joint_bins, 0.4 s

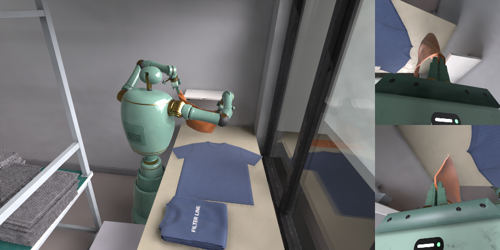R joints 49 74 -31 99 128 -94 -56, 483 -391 1085, 32 44 -84, -91 -12 -40, 3. L joints 136 4 -89 103 138 -100 67, 358 -71 1249, 38 -9 -92, 84 46 30, 3. Torso joints 363. Base. Camera -1192 -948 1877, 79 40 -47, 46 -89 1

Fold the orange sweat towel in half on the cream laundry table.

147 122 129 94 118 98 102 0 120 104 110 126 116 130 134 1 128 128 128 128
